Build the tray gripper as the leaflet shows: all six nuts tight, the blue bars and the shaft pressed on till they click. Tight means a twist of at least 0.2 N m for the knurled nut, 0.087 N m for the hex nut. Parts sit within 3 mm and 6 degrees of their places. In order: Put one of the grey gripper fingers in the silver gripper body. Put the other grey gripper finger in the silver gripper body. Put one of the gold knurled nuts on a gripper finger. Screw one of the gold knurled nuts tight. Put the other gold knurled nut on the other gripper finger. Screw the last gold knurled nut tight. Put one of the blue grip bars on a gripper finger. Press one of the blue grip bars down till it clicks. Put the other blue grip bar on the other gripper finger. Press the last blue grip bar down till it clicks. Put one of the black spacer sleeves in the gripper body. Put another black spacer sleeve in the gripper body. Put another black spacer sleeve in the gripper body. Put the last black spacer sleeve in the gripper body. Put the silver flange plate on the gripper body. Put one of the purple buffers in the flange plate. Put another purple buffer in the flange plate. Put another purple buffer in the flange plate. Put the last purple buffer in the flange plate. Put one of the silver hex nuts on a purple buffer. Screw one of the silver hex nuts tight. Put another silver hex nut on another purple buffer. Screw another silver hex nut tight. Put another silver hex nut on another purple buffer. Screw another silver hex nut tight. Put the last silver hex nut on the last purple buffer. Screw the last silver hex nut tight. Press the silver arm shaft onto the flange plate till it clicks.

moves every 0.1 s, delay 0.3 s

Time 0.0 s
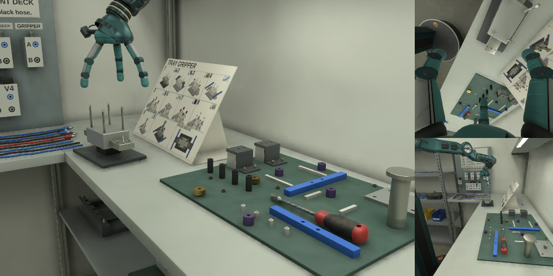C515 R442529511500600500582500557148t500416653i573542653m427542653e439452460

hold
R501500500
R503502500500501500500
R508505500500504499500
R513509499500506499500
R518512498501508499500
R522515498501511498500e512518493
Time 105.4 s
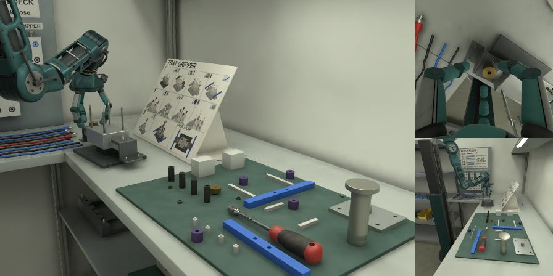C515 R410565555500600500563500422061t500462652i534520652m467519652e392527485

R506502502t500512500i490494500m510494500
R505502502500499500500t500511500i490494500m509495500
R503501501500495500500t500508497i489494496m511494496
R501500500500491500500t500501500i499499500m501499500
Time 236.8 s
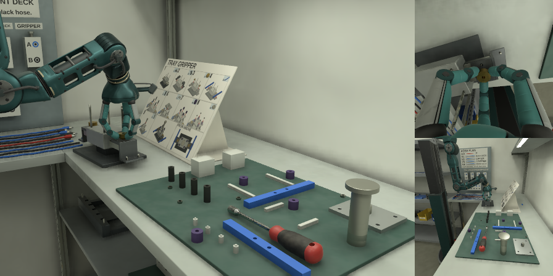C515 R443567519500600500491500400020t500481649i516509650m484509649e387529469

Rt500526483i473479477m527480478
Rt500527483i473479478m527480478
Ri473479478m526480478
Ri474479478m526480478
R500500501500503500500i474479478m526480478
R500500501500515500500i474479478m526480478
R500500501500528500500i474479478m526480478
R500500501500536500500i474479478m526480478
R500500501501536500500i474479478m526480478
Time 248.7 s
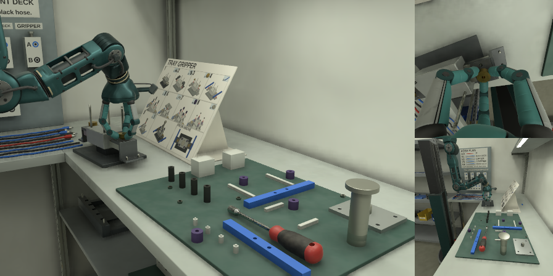C515 R443567519501600500488500401020t500481649i516509650m484509649e386529468

Rt500509496i494493496m506493496
Rt500503499i498497499m502497499
R500501501t500499500i501500500m499500500
hold
Ri499500500m501500500
Rt500501500
R500500501500503500500
R500500500500515500500i498499499m502499499
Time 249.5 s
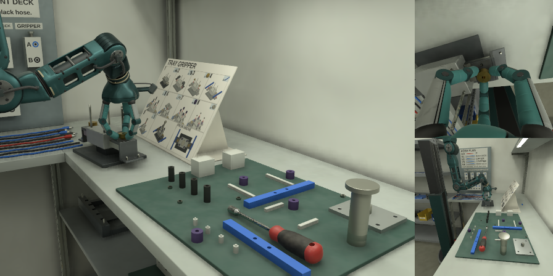C515 R443567519501600500491500400024t500480650i518510650m483510649e387529469

R500500500500526500500t500501499
R500500501500521500500t500502499i497499499m503498499
Rm503498499
hold
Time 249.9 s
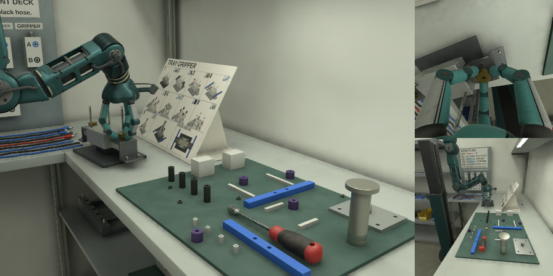C515 R443567519500600500478500403024t500480650i517510650m483510650e386529468

hold
Rt500498500i500500499m501499499
hold
Rm501500498
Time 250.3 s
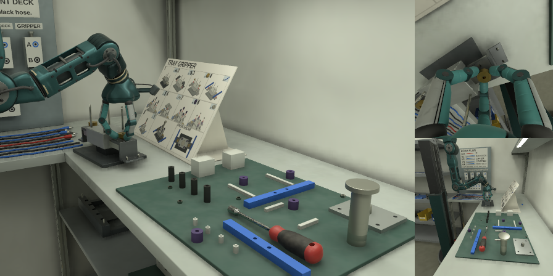C515 R443567519500600500465500406023t500481650i517510650m483510650e384529467

Ri500500499
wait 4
R500499500500501500500
R500498500i500500501
R500498500m501500500
R500498500
R500498500
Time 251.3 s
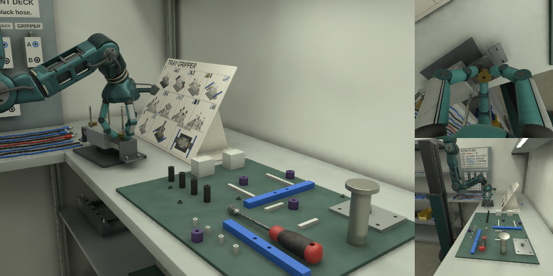C515 R443567519500600500464500407026t500479650i518511649m482510649e384529467

hold
hold
hold
Rt500494501i506503500m495503501
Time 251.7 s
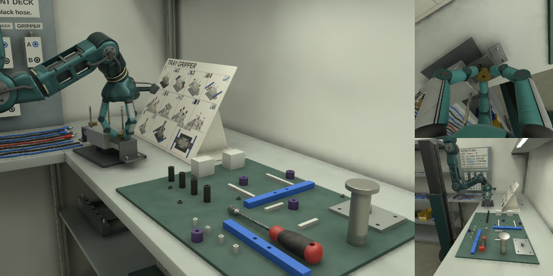C515 R443566519501600500464500407026t500479650i519511650m482511649e384529467

Rt500491502i508505501m491505502
Rt500491502i508505502m490506503
Rt500494502i506503502
Rt500496501
hold
Ri501501500
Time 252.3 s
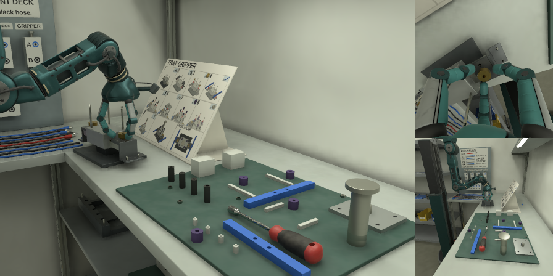C515 R443566519500600500464500407042t500471651i525514651m475514651e384529467

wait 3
R502500500t500495500i505503500m495503500
R505499500
R506499501
R505499501t500498500
